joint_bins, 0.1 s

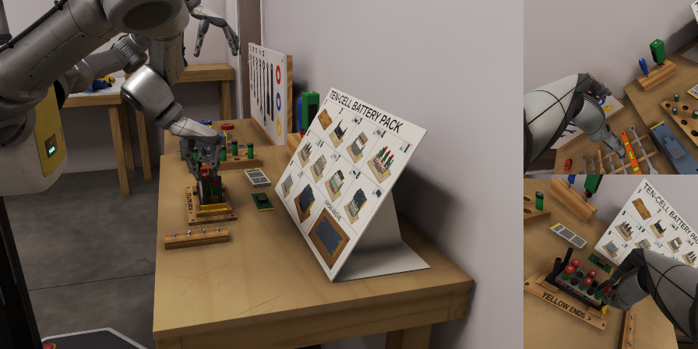R joints 114 58 -103 135 -117 70 -72, 470 -120 98, 2 -1 -100, 100 0 2, 6, tips 16 35 134, 17 65 136, 7 49 68, -11 46 60. L joints 58 78 -13 123 82 -103 51, 560 368 326, 0 0 -100, -100 0 0, 104, tips 9 10 133, 25 -112 135, 6 -113 135, -11 -113 131. Torso joints 639. Base. Camera 419 -1038 448, 18 91 -36, 98 -21 -2

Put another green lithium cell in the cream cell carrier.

128 128 128 128 128 128 128 15 128 128 128 128 128 128 128 128 128 128 128 128 128 128 128 128 128 128 128 255 128 128 128 128 128 128 128 128 128 128 128 128 128 128 128 128
